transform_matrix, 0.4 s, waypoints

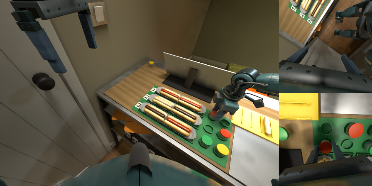R 415 -365 44, -1 0 -100, -93 38 1, 42. L 350 139 373, 0 -1 -100, -98 22 0, 110. Base. Head 0 44. Camera 111 0 479, 72 0 -70, 0 -100 0
right matrix: -0.377 -0.926 -0.007 0.415 -0.926 0.377 0.003 -0.365 0.000 0.008 -1.000 0.044; gripper: 0.042
left matrix: -0.218 -0.976 0.001 0.350 -0.976 0.218 -0.012 0.139 0.011 -0.004 -1.000 0.373; gripper: 0.110
base: 0.000 0.000 0.000
head: 0.000 0.769

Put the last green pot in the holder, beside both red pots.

right matrix: -0.377 -0.926 -0.007 0.415 -0.926 0.377 0.002 -0.366 0.000 0.007 -1.000 0.049; gripper: 0.054
left matrix: -0.218 -0.976 0.001 0.350 -0.976 0.218 -0.011 0.139 0.011 -0.004 -1.000 0.373
head: -0.002 0.769
